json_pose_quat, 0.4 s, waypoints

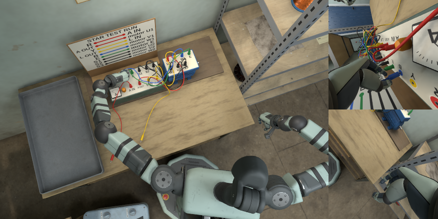R 383 -256 972, -28 -17 -94, 81 49 -33, 17, tips 13 18 104, 13 60 105, 5 36 63, -8 34 56. L 593 492 957, 72 12 -69, -17 99 0, 6, tips 13 -27 104, 13 -53 105, 6 -37 63, -8 -34 55. Base. Camera 96 211 2268, 24 3 -97, 11 -99 0
{"right": {"position": [0.383, -0.256, 0.972], "rotation": [0.084, -0.483, -0.860, 0.144], "gripper": 0.017, "thumb": [0.013, 0.018, 0.104], "index": [0.013, 0.060, 0.105], "middle": [0.005, 0.036, 0.063], "ring": [-0.008, 0.034, 0.056]}, "left": {"position": [0.593, 0.492, 0.957], "rotation": [0.394, -0.077, 0.915, 0.033], "gripper": 0.006, "thumb": [0.013, -0.027, 0.104], "index": [0.013, -0.053, 0.105], "middle": [0.006, -0.037, 0.063], "ring": [-0.008, -0.034, 0.055]}, "base": [0.000, 0.000, 0.000]}

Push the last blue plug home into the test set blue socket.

{"right": {"position": [0.383, -0.257, 0.972], "rotation": [0.082, -0.483, -0.859, 0.145], "index": [0.012, 0.060, 0.105], "middle": [0.006, 0.036, 0.063], "ring": [-0.008, 0.033, 0.056]}, "left": {"rotation": [0.393, -0.083, 0.915, 0.033], "gripper": 0.000, "thumb": [0.013, -0.033, 0.104], "index": [0.014, -0.045, 0.105]}}
